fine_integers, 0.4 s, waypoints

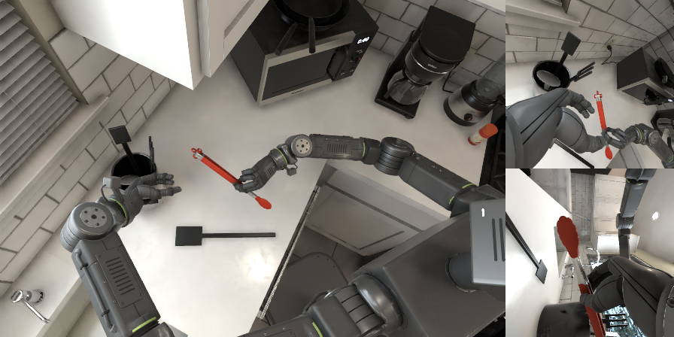R 472 236 147, 36 77 -52, -66 61 44, 6, tips 13 31 104, 20 51 105, 5 49 105, -9 36 47, -18 35 42. L 478 409 312, -14 -94 -31, -78 -9 62, 40, tips 13 -13 104, 20 -66 105, 5 -66 105, -9 -34 56, -18 -32 50. Camera 205 422 965, 32 -27 -91, -46 -88 10
47220,23639,14692,-6730,21867,9482,635,1294,3098,10375,1952,5082,10452,486,4906,10529,-890,3580,4668,-1842,3507,4234,47796,40921,31185,16843,-9220,4805,4014,1276,-1293,10449,1986,-6579,10519,550,-6556,10528,-852,-3362,5563,-1810,-3244,4993

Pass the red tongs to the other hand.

43492,25625,20173,-8613,17728,14032,0,1296,4470,9839,1878,4538,10308,468,3955,10072,-909,3600,4643,-1807,3505,4230,47622,40312,31448,16817,-9520,4709,4026,1283,-1277,10450,1983,-6585,10516,546,-6543,10524,-862,-3363,5523,-1745,-3250,4920
